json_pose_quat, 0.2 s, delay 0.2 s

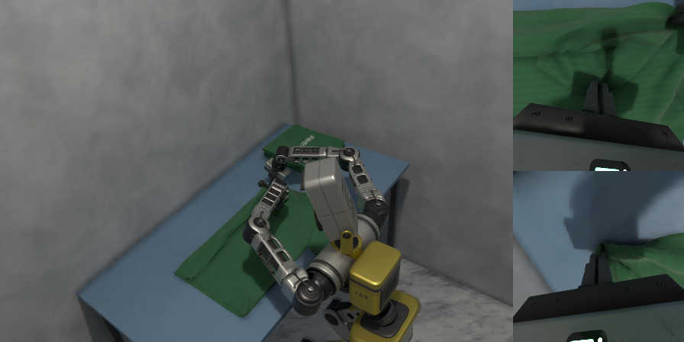R 621 -312 27, 39 0 -92, -92 0 -39, 3. L 511 -162 19, 39 -12 -91, -30 -95 0, 6. Base. Camera -506 918 1404, 56 -56 -61, -77 -63 -13
{"right": {"position": [0.621, -0.312, 0.027], "rotation": [0.139, -0.693, 0.693, -0.143], "gripper": 0.003}, "left": {"position": [0.511, -0.162, 0.019], "rotation": [0.032, 0.966, -0.150, 0.206], "gripper": 0.006}, "base": [0.000, 0.000, 0.000]}

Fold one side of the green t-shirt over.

{"right": {"rotation": [0.139, -0.693, 0.693, -0.142], "gripper": 0.001}, "left": {"position": [0.509, -0.163, 0.023], "gripper": 0.001}}
